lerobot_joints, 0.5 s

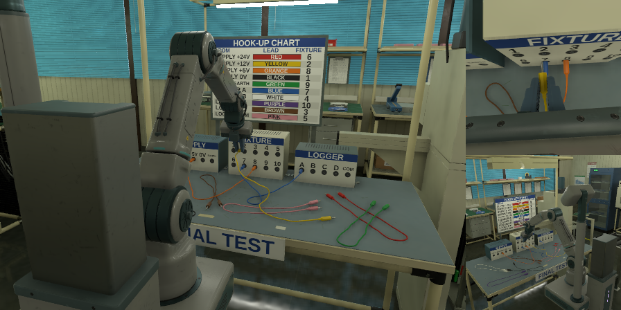R joints -2 30 -2 92 2 29 -1, 710 0 132, 50 0 -87, -1 -100 -1, 11. Torso joints 414. Base. Camera -499 -311 466, 93 26 -28, 27 -96 0
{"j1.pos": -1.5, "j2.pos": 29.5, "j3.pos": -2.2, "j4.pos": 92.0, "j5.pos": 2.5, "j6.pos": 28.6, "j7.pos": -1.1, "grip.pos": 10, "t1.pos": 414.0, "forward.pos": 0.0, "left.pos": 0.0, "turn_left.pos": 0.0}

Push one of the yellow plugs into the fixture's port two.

{"j1.pos": -2.7, "j2.pos": 31.8, "j3.pos": -3.4, "j4.pos": 91.3, "j5.pos": 1.9, "j6.pos": 26.8, "j7.pos": 0.4, "grip.pos": 0, "t1.pos": 414.0, "forward.pos": 0.1, "left.pos": 0.0, "turn_left.pos": 0.0}
